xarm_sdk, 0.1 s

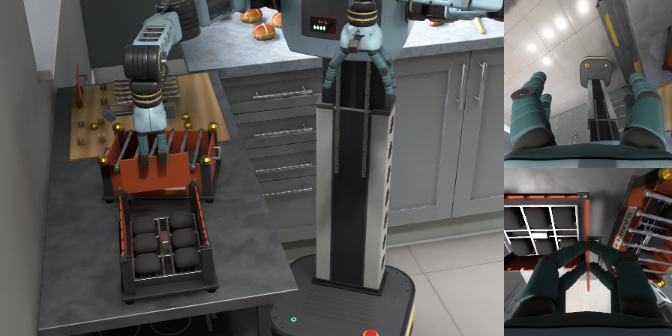R 619 -275 181, -6 -4 -100, -87 -49 7, 0, tips 19 -7 130, 19 7 130, -19 7 130, -19 -7 130. L 397 109 296, 0 0 -100, 0 -100 0, 112, tips 19 66 131, 19 -66 131, -19 -66 131, -19 66 131. Base. Camera 1821 395 960, -80 -30 -51, -33 94 -4
right.set_servo_cartesian([619.4, -275.4, 180.5, 176.1, -0.4, -60.6])
right.set_gripper_position(0)
right.move_thumb(18.5, -6.6, 129.5)
right.move_index(18.6, 6.9, 130.2)
right.move_middle(-18.6, 6.9, 130.4)
right.move_ring(-18.6, -6.7, 130.4)
left.set_servo_cartesian([397.3, 109.3, 295.8, -180.0, 0.2, 0.1])
left.set_gripper_position(850)
left.move_thumb(18.6, 66.1, 131.0)
left.move_index(18.6, -66.1, 131.0)
left.move_middle(-18.6, -66.1, 131.0)
left.move_ring(-18.6, 66.1, 131.0)
base.move(0.0, 0.0, 0.0)

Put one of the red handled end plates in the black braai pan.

right.set_servo_cartesian([619.5, -275.4, 173.8, 176.1, -0.6, -60.5])
right.move_thumb(18.5, 12.5, 118.5)
right.move_index(18.6, -26.1, 106.2)
right.move_middle(-18.6, -26.1, 105.8)
right.move_ring(-18.6, 26.6, 105.8)
left.set_servo_cartesian([397.0, 109.2, 296.0, -180.0, 0.1, 0.1])
base.move(0.1, 0.0, 0.0)
